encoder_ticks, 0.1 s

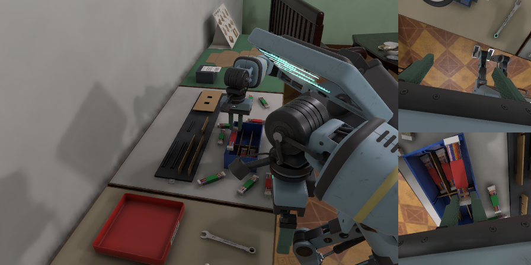R joints 132 58 -86 123 -79 98 -15, 427 -255 136, -1 -1 -100, 99 -16 -1, 22. L joints 44 121 26 120 136 -102 39, 314 357 330, 0 0 -100, 0 -100 0, 110. Torso joints 314. Base. Camera 387 749 781, 15 -82 -55, -99 -16 -4
3548,2710,1072,3450,1144,3162,1881,22,2546,3429,2342,3411,3600,889,2497,110,314,0,0,2048

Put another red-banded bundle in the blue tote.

3502,2717,1055,3465,1093,3126,1883,20,2546,3429,2342,3411,3600,888,2497,110,314,0,0,2048
